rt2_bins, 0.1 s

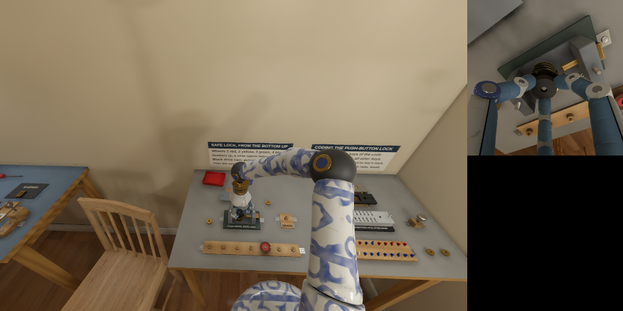R 517 145 68, 0 0 -100, -86 -51 0, 27, tips 0 -22 146, 18 11 146, -19 10 146. Base. Camera 25 154 805, 77 3 -64, 4 -100 0

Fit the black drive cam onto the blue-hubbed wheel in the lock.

0 128 128 128 128 128 128 203 128 128 128 129 129 128 126 129 128 128 128 128
